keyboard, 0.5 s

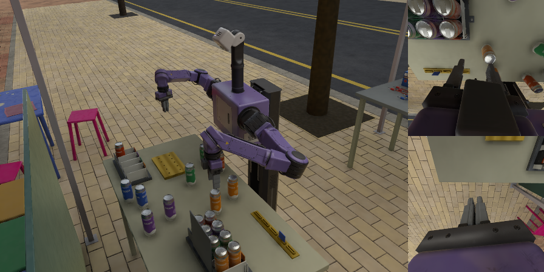R -283 826 1812, 0 100 1, -79 0 -61, 7. L -7 830 1082, 0 100 0, -29 0 96, 53. Base. Camera 1057, -3 49 87, 100 6 0

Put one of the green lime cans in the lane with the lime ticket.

B -12 -2 17.4
